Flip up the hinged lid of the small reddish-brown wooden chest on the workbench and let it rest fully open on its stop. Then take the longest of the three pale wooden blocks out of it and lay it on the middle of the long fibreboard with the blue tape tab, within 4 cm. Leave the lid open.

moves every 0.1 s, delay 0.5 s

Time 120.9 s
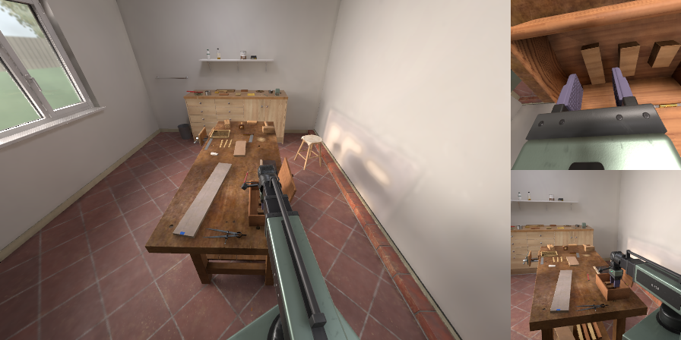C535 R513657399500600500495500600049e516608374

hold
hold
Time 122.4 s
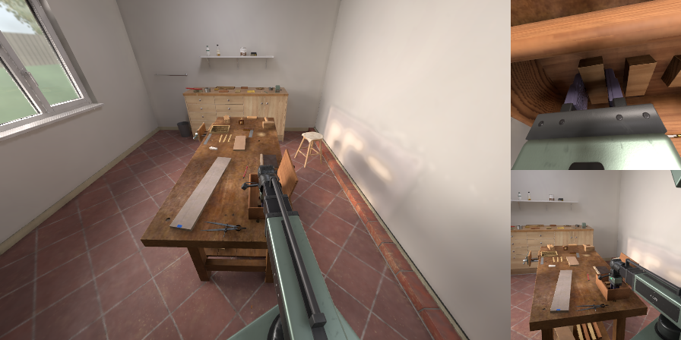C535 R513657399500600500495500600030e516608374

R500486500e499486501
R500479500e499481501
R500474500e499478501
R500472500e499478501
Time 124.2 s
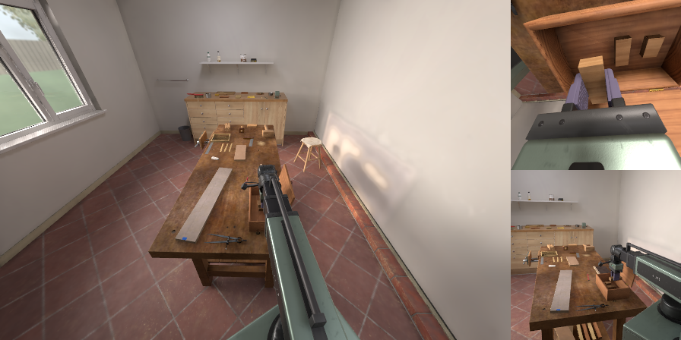C535 R513657399500600500494500600029e516608374

R465500517500483500500
R464500517500483501500
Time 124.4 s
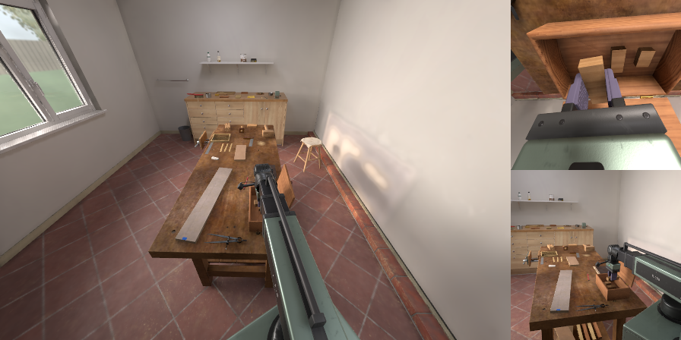C535 R508657402500600500485500599029e512608376

R465500517500483501500
R465500517500484500500
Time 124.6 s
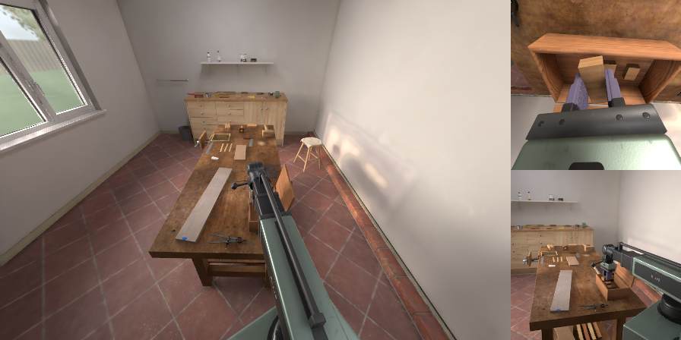C535 R500657406500600500473500596029e506608380

R464500517500483500500
R464500517500483501500
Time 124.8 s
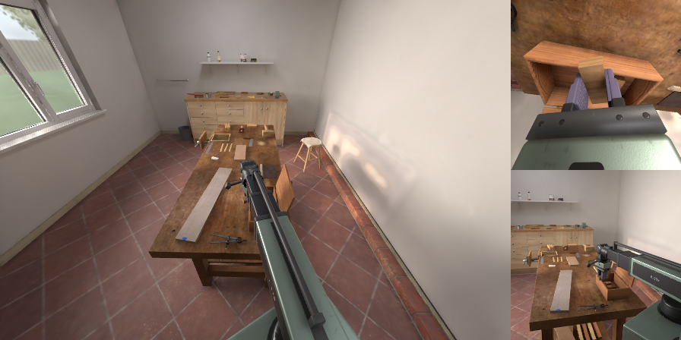C535 R492657410501600500460500592029e499608384

R465500517500483501500
R465500517500483500500
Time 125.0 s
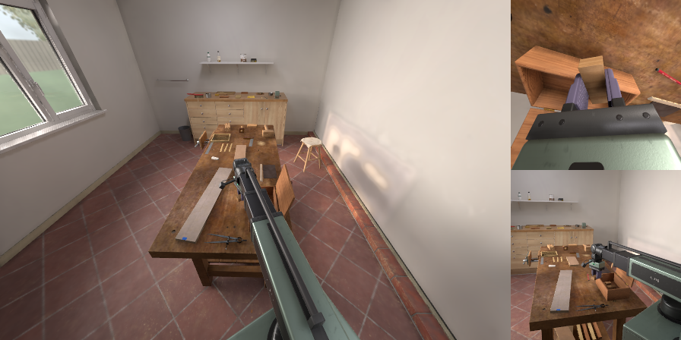C535 R484657413500600500448500585029e492608388

R465500517500483500500
R465500517500483501500
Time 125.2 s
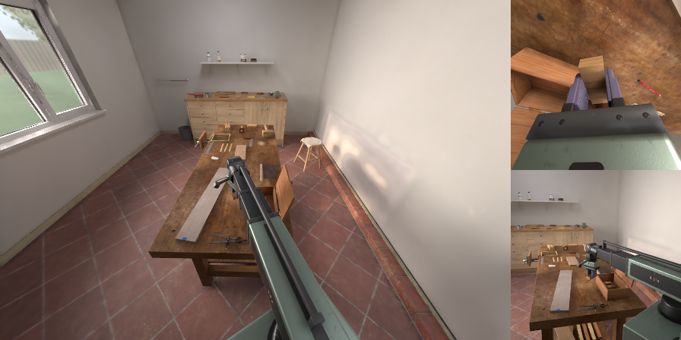C535 R476657417501600500438501578029e486608393

R465500517500483501500
R465500517501484500500
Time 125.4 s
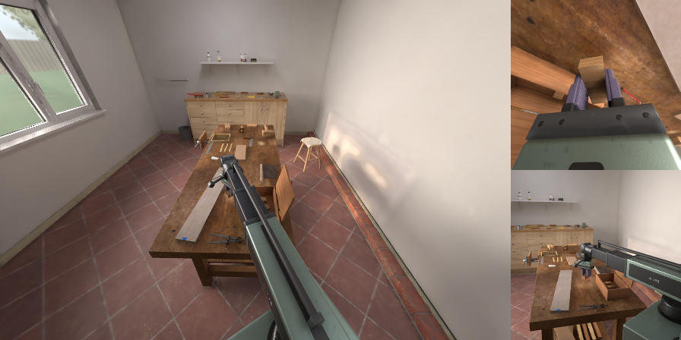C535 R468657421500600500428500569029e479608397

R464500517501484500500
R466500516500484500500
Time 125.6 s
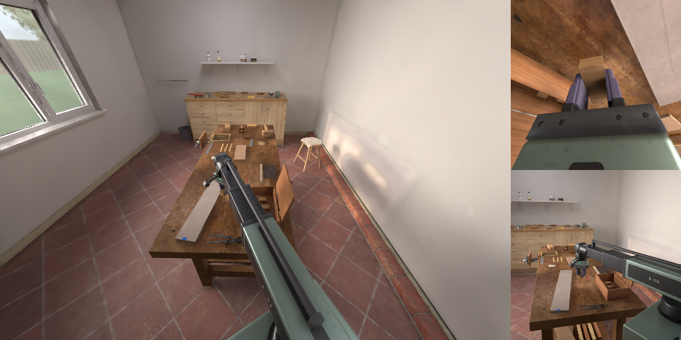C535 R460657425501600500419501559029e471608401

R473500513500487500500
R482500508500491501500
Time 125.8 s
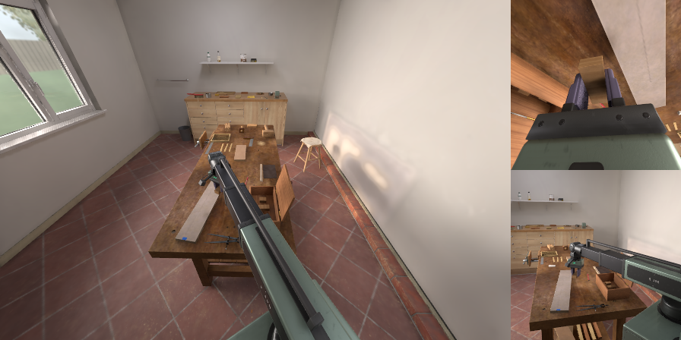C535 R452657429500600499412500547029e464608405

R492500504500495501500
hold
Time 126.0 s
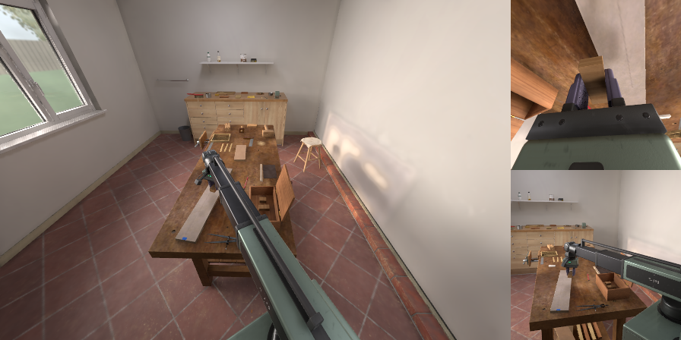C535 R444657433500600500407500536029e457608409

R500500500
hold
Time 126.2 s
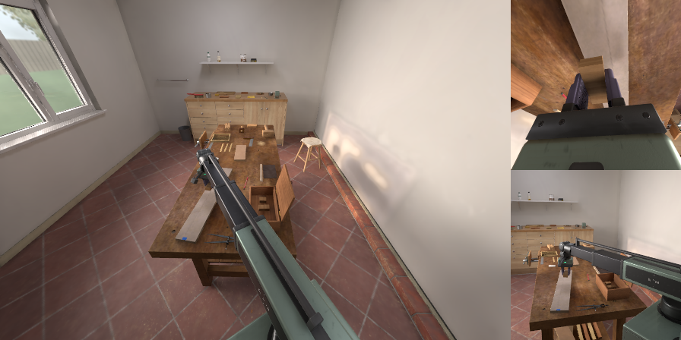C535 R437657436501600500403501524029e450608414

hold
R500505500e499505500
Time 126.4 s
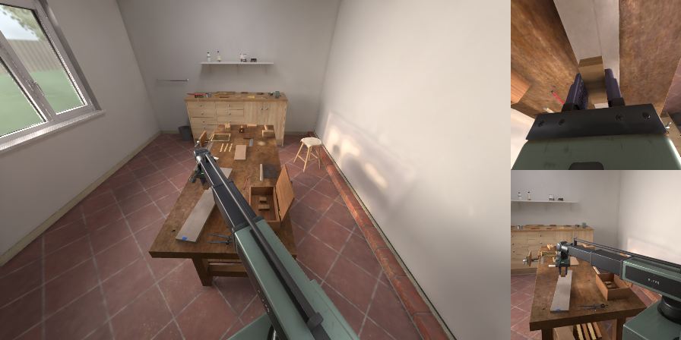C535 R434657438500600500402500518029e446608416

R500512500e499512500
R500520500e499518500
R500526500e499521500
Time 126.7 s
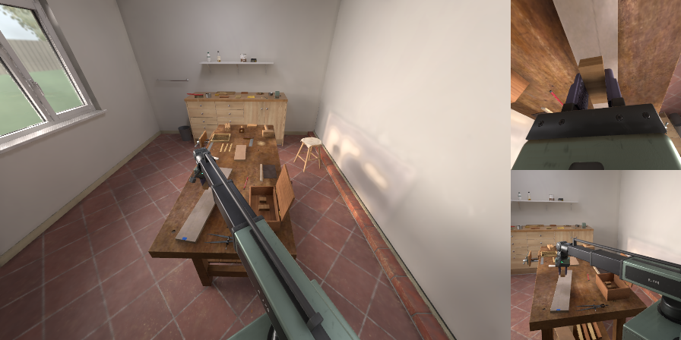C535 R434657438500600500402500518029e446608416

R500528500e499522500
R500528500e499521500
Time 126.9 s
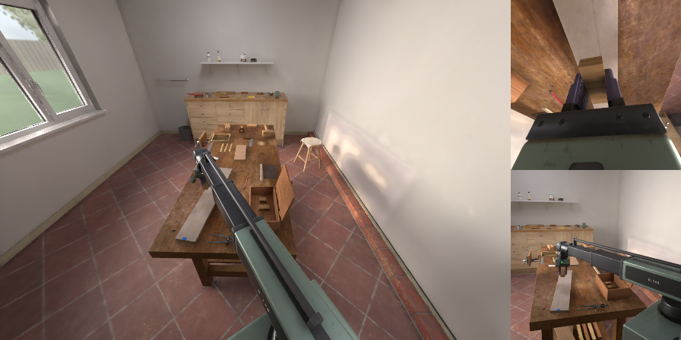C535 R434657438500600500402500518029e446608416

R500528500e499521500
R500526500e499521500
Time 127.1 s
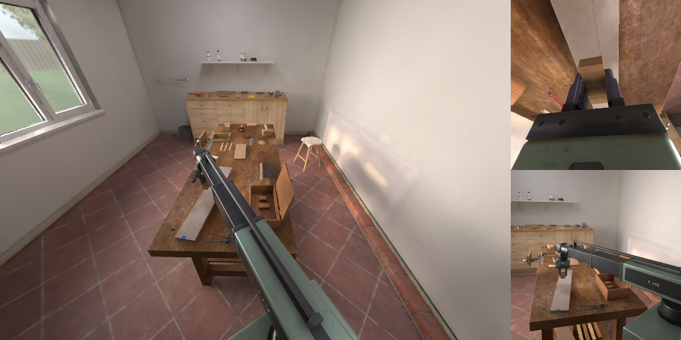C535 R434657438500600500402500518029e446607416

R500522500e499521500
R500513500e499513500
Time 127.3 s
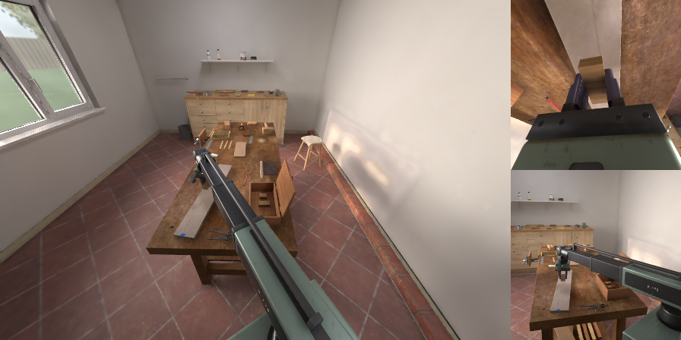C535 R434657438500600500402500518029e446607416

hold
hold
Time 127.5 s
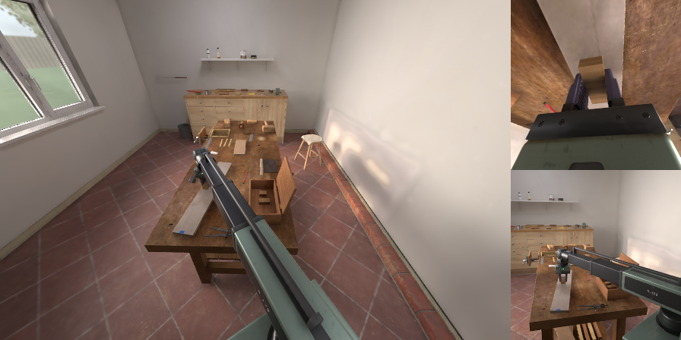C535 R434657438500600500402500518029e446607416

hold
R500500500500500500526
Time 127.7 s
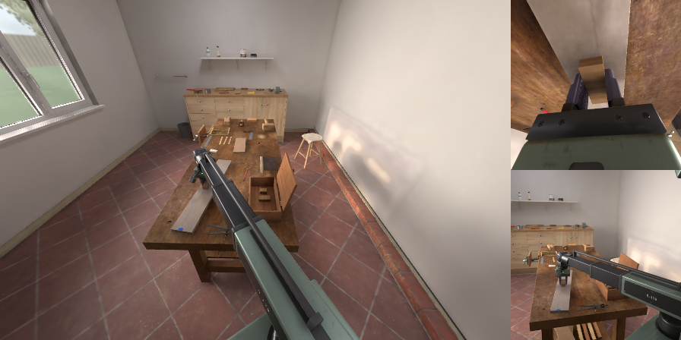C535 R434657438500600500402500518029e446607416

hold
hold
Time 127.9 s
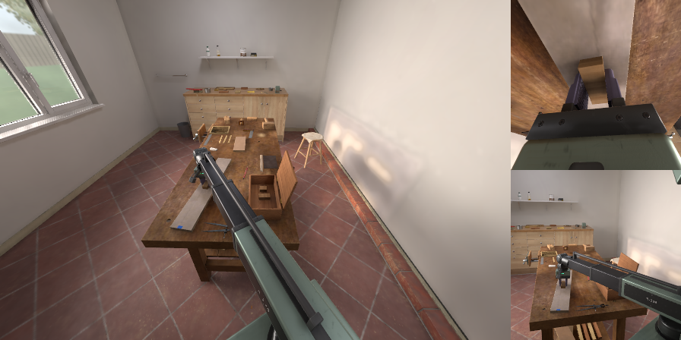C535 R434656438500600500402500518029e446608416

hold
hold
hold
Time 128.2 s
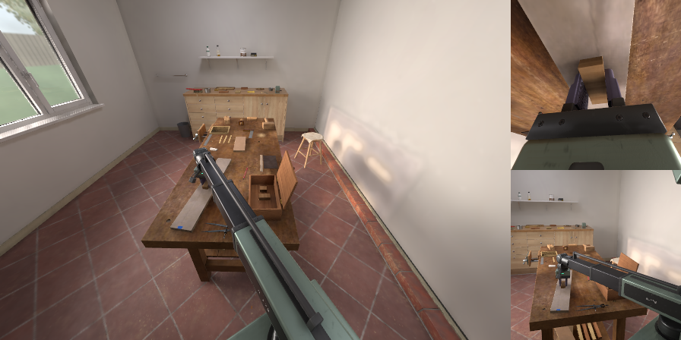C535 R434657438500600500402500518029e446608416

hold
hold
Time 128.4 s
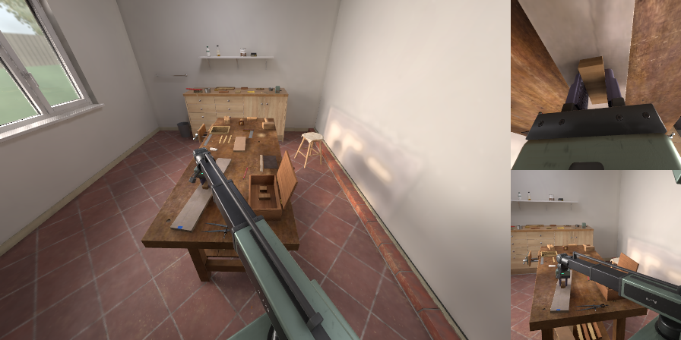C535 R434657438500600500402500518036e446608416

R500499500
R500495500e500495500
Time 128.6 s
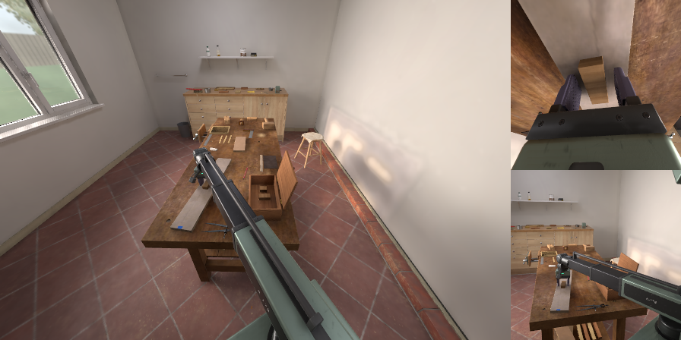C535 R434657438500600500402500518055e446608416

R500488500e500488500
R500480500e500482500
R500474500e500479500
R500472500e500478500
R500472500e500479500
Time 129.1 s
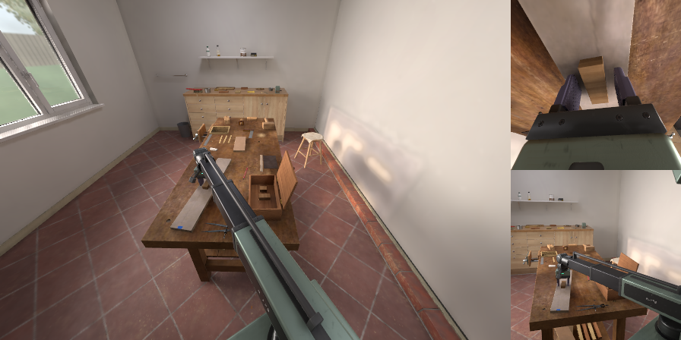C535 R434657438500600500402500518055e446608416

R500473500e500479500
R500472500e500479500
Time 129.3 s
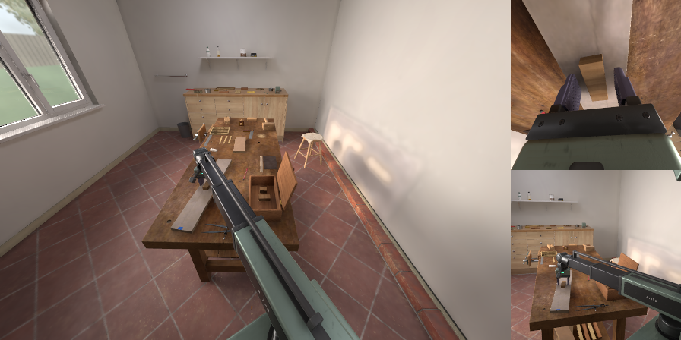C535 R434657438500600500402500518055e446608416

R500472500e500479500
R500472500e500479500
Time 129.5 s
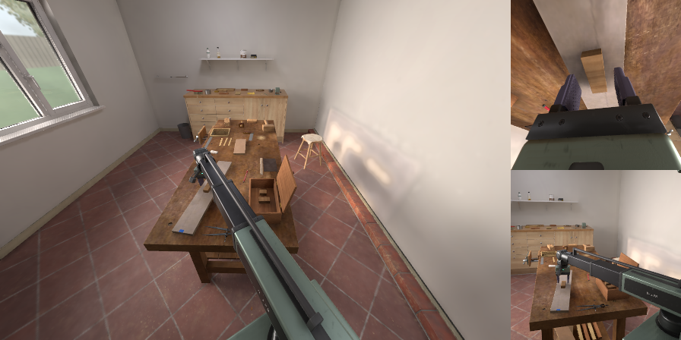C535 R434657438500600500402500518055e446608416

R500475500e500479500
R500481500e500481500
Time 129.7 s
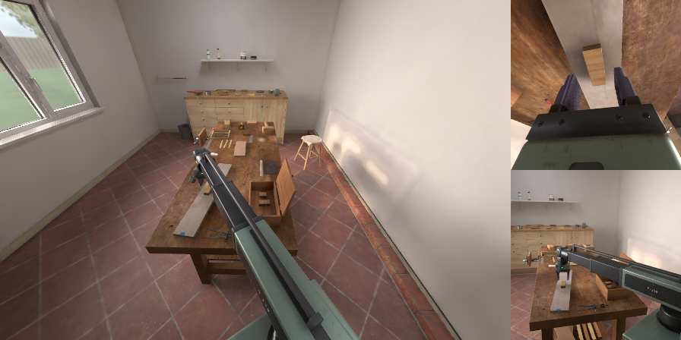C535 R434657438500600500402500518055e446608416

R500490500
hold
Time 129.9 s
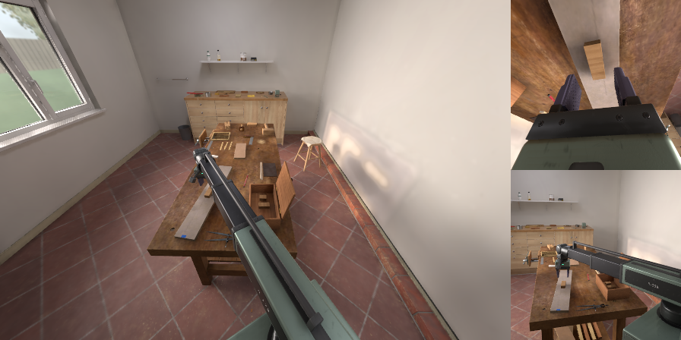C535 R434657438500600500402500518055e446608416

hold
hold
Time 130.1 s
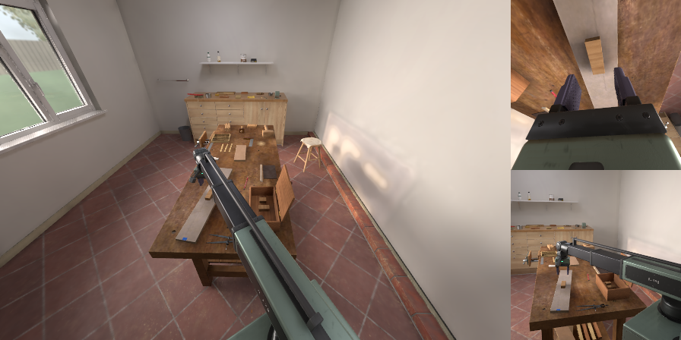C535 R434657438500600500402500518055e446608416

hold
hold
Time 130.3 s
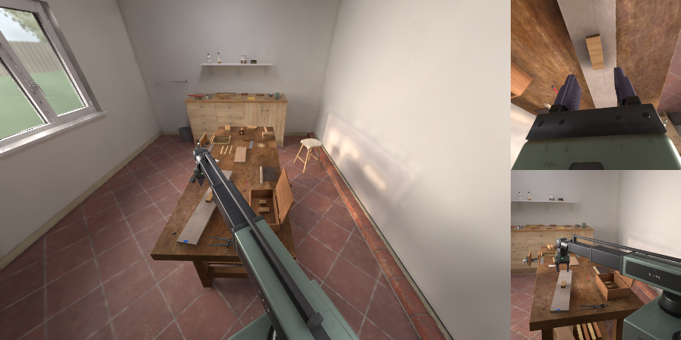C535 R434657438500600500402500518055e446608416

hold
hold
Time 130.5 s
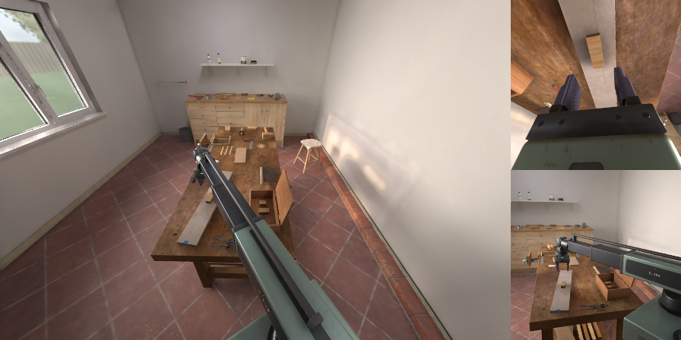C535 R434657438500600500402500518055e446608416

hold
hold
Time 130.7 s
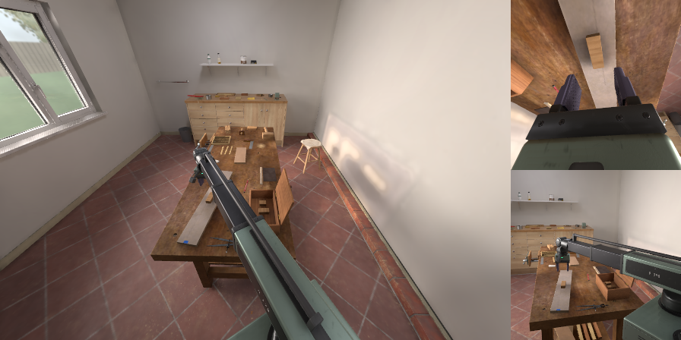C535 R434657438500600500402500518055e446608416

hold
hold
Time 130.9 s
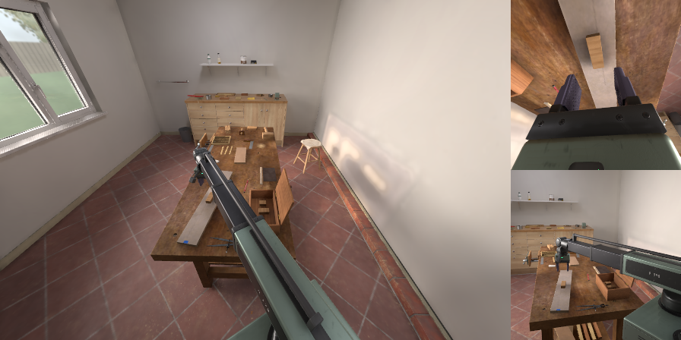C535 R434657438500600500402500518055e446608416

hold
hold
